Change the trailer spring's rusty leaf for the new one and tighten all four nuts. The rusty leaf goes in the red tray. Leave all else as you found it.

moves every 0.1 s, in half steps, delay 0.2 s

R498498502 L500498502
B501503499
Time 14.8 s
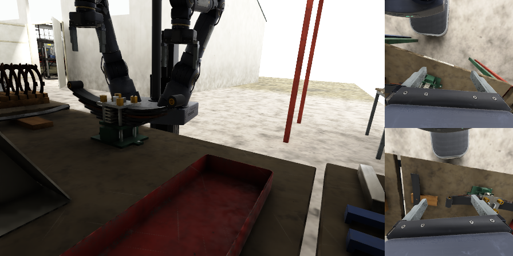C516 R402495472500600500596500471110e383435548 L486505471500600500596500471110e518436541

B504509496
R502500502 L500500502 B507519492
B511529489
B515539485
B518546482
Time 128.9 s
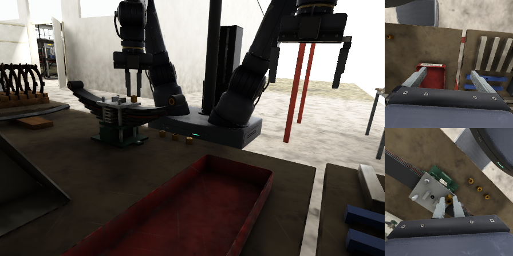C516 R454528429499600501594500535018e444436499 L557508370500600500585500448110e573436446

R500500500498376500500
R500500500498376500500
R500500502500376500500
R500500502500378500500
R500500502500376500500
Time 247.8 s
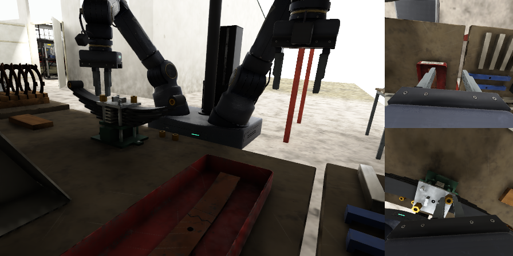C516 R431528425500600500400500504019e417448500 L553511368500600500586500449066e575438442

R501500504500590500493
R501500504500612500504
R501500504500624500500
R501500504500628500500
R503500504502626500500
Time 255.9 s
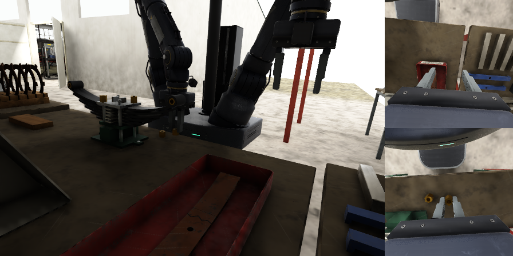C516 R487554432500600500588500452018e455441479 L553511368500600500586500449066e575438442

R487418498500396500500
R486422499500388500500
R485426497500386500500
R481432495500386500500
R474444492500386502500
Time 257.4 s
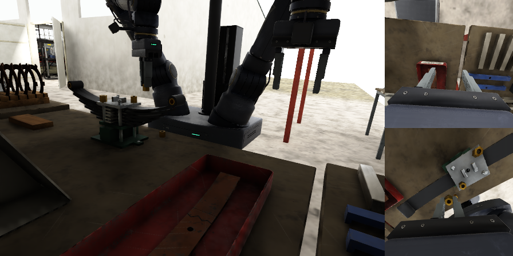C516 R463519422500600499437501578018e426446490 L553511368500600500586500449066e575438442

R446504483498402500500
R457508485498420500500
R470512491500442500500
R483518495500466502500
R490522500498482500500
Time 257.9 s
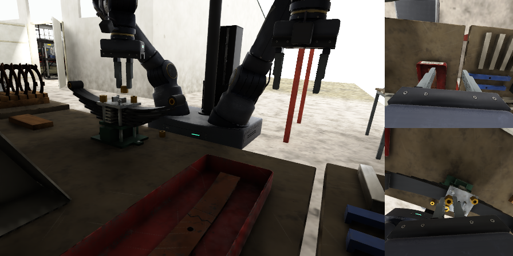C516 R449521417501600499400501501018e416453488 L553511368500600500586500449066e575438442

R498516502
R498506502500498500500
hold
R500498502
hold
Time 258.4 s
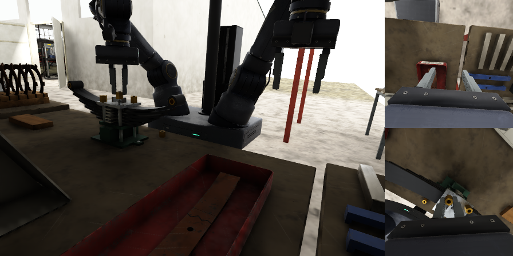C516 R446525416500600499401500484018e414455487 L553511368500600500586500449066e575438442

R500502502
R500508502
R500510502
R498510502
R498510502
R500510502
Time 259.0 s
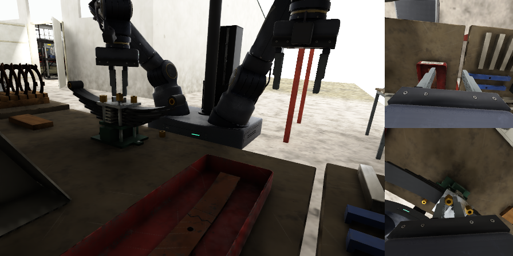C516 R446526416500600500401500483018e414456487 L553511368500600500586500449066e575438442

R500506502
hold
hold
R500502502500526500500
R500502502500556500500
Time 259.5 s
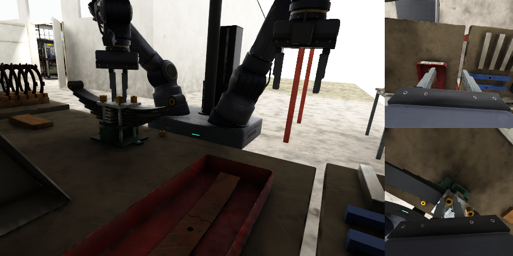C516 R446528416500600500401500484018e413456486 L553511368500600500586500449066e575438442

R500502502500588500500
R500502502500610500500
R500502502500624500500
R500502502500626500500
R500502502500626500500e523484502
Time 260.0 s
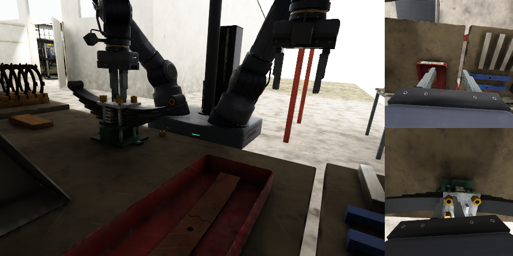C516 R446528416500600500412500548018e417453487 L553511368500600500586500449066e575438442

R500502502500630500500
R502502502500628500500
R502502502500628500500
R502502502500630500500
R502502502500628500500
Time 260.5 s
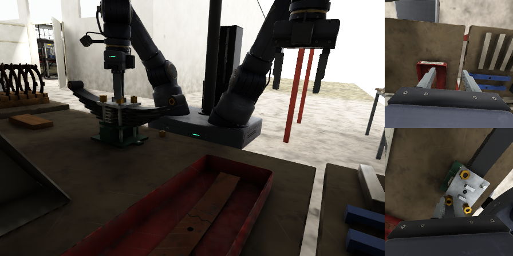C516 R446528416500600500504500600018e424448488 L553511368500600500586500449066e575438442

R502502502500628500500
R502502502500628498500
R502502500500628498500
R502502500500628500500
R500502500500626500500
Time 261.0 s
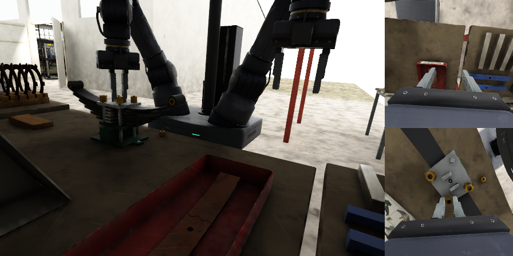C516 R446528417500600500592500539018e431444489 L553511368500600500586500449066e574438442

R500502500500626500500
R500502500500628500500
R500502500498628500500
R500502500498630500500
R500502500500628500500e520494498
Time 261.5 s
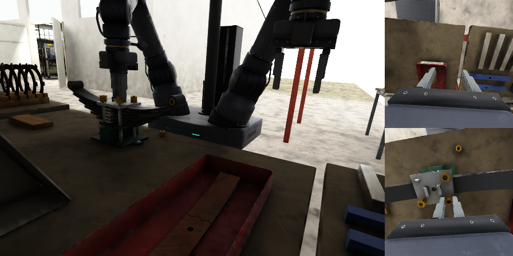C516 R446528417500600501576500435018e437441489 L553511368500600500586500449066e575438442

R500502500500630500500
R500502500500630500500
R500502502500630500500
R500502502500626500500
R500502502500626500500
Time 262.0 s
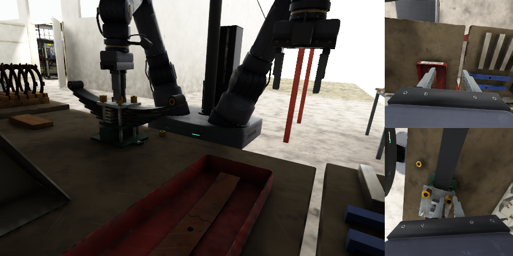C516 R446528416501600500473500404018e444439489 L553511368500600500586500449066e574438442

R500502502500624500500
R500502502500604500500
R500502502500578500510
R500500502500546500509
R500498502
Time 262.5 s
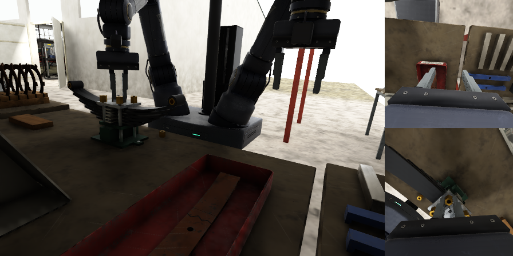C516 R446528416501600499405500470018e451437488 L553511368500600500586500449066e574438442

hold
hold
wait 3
R500498502500474500500
R501498504500444500500
R499498504500412500500
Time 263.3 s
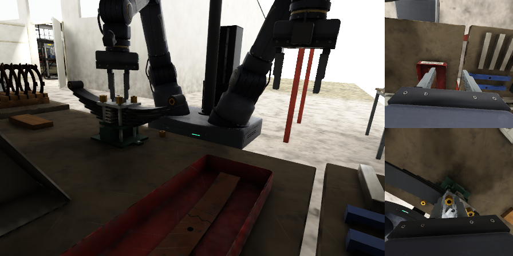C516 R446528416500600499401500483027e453437488 L553511368500600500586500449066e575438442

R499498504500388500500
R498498502498376500500
R500498502498372500500
R500500502500372500500
R500500502500372500500
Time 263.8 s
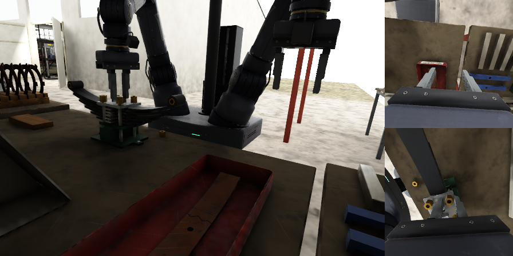C516 R446528416500600500441500419027e448438489 L553511368500600500586500449066e575438442

R498500502500374500500
R498498502500374500500
R500498502500374500500
R500498502500372500500
R501500504500374500500
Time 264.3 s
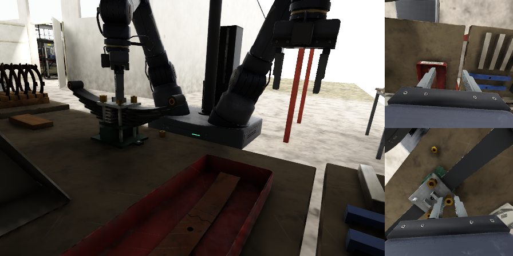C516 R446528416500600500548500412027e440440489 L553511368500600500586500449066e575438442

R498500502500374500500
R498500502500374500500e467514498
R500498502500374500500
R501498504500374500500
R500498502498372500500
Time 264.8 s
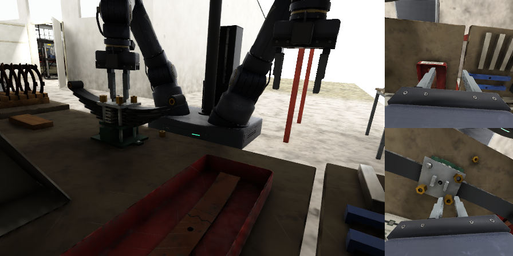C516 R446528416500600500600500505027e433442489 L553511368500600500586500449066e575438442

R498500502498376500500
R498500502500374500500
R500500502500372500500
R500498502500374500500
R500498502500374500500
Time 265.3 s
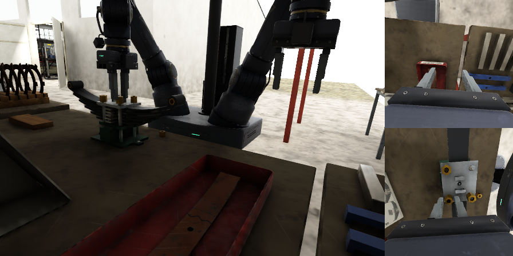C516 R446528416500600500539500592027e426446489 L553511368500600500586500449066e575438442

R500498502500374500500
R500500502498372500500
R498500502498374500500
R500500502500372500500e466528494
R500500502500378500485
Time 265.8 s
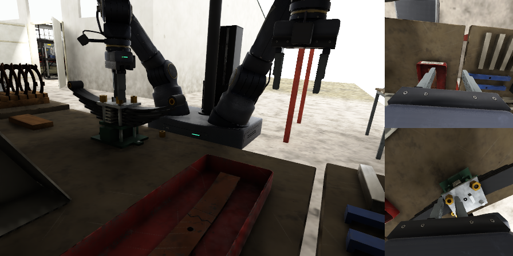C516 R446528416500600500435500576027e420450488 L553511368500600500586500449066e575438442

R500500502500396500500
R501498504500426500500
R500498502500458500500
R500498502500488500500
R500498502500524500500
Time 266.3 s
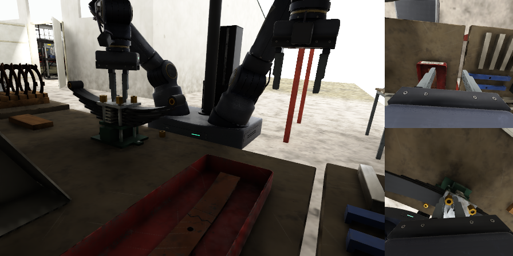C516 R446528416500600500400500491019e414456487 L553511368500600500586500449066e575438442

R500498502500554500493
R500498502500586500504
R500498502500612500500
R500498502500626500500
R500498502500628500500
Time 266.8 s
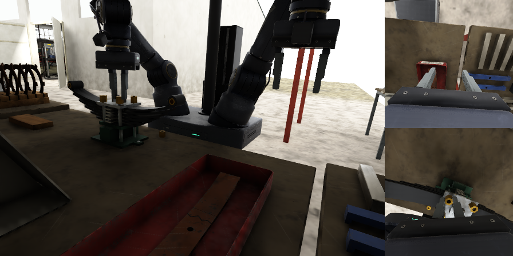C516 R446528416500600500402500518018e416454487 L553511368500600500586500449066e575438442

R502498502500628500500
R502498502500624500500
R502498502500624500500
R502498502500626500500e521486502
R502498502500624500500
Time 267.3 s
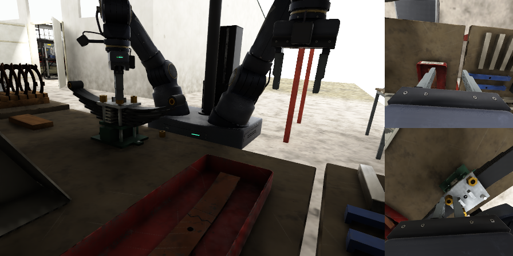C516 R446528416500600500472500596018e423448488 L552511368500600500586500449066e574438442

R502498502500628500500
R502498502500628500500
R502498502500628500500
R502498502500626500500
R502498502500630500500
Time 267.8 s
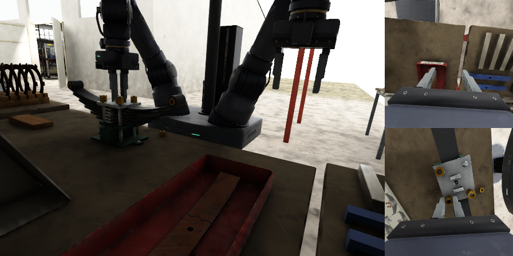C516 R446528416500600500574500567018e429444489 L553511368500600500586500449066e575438442

R502498502500628500500
R502498502500628500500
R500498500500626500500
R500498500500626500500
R500498500500628500500
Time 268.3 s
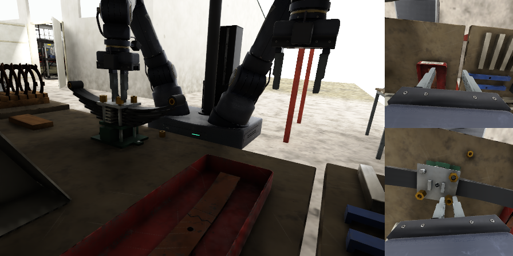C516 R446528417500600500593500463018e436441489 L553511368500600500586500449066e575438442

R500498502498628500500
R500498502498628500500
R500498502500628500500
R500498502500626500500
R500498502500626500500e522496498
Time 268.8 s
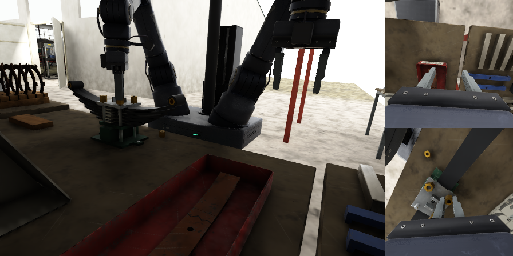C516 R446528416500600500507500400018e443439489 L553511368500600500586500449066e575438442

R500498502500628500500
R500498502500624500500
R500498502500602500500
R500498502500580500510
R500496502500542500509
